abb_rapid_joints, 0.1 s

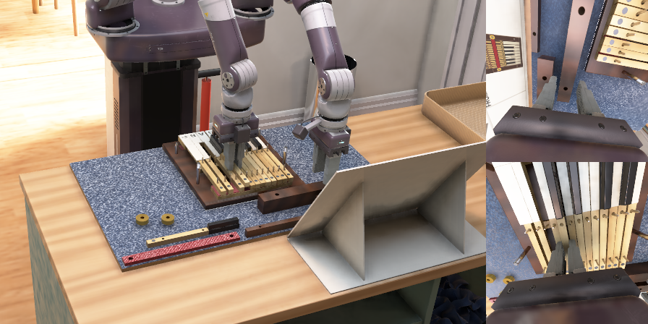R joints -22 41 30 78 0 30 22, 465 -28 925, 0 0 -100, 0 100 0, 11. L joints -5 63 12 54 0 52 95, 595 140 941, -1 0 -100, -100 1 1, 40. Torso joints 806. Base. Camera 1899 -732 1919, -76 39 -53, 42 91 6
T_ROB_R: MoveAbsJ [-21.7,41.4,30.3,77.9,0.2,30.3,21.6], vmax, fine, tool0;
T_ROB_R: g_MoveTo 11.1;
T_ROB_L: MoveAbsJ [-5.4,63.0,12.2,53.6,-0.2,51.6,95.1], vmax, fine, tool0;
T_ROB_L: g_MoveTo 40.3;
Set_torso [806.2];
Set_base [0.0,0.0,0.0];

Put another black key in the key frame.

T_ROB_R: MoveAbsJ [-21.7,41.7,30.4,77.8,0.2,30.0,21.6], vmax, fine, tool0;
T_ROB_R: g_MoveTo 0.1;
Set_base [-0.1,-0.1,0.0];
